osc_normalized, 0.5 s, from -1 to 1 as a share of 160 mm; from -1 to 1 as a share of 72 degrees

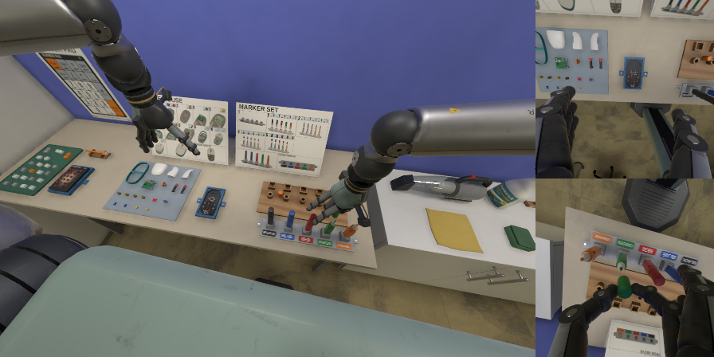R 408 -145 199, 0 0 -100, -36 93 0, 15, tips 0 -17 145, 23 78 145, 0 15 146, -23 82 144. L 447 378 329, 0 0 -100, 0 -100 0, 126, tips 0 76 145, 23 -74 147, 0 -74 147, -23 -74 147. Base. Camera 126 17 708, 57 12 -81, 21 -98 0

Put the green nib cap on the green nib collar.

[-0.051, -0.049, -0.055, -0.001, -0.001, -0.225, 1.00, 0.000, 0.000, 0.000, 0.000, 0.000, 0.000, 0.000, 0.000, 0.000, 0.000, 0.000, 0.000, 0.000, 0.000, 0.000, 0.000, 0.000, 0.000, -1.00, 0.000, 0.000, 0.000, 0.000, 0.000, 0.000, 0.000, 0.000, 0.000, 0.000, 0.000, 0.000, 0.000, 0.000, 0.000]
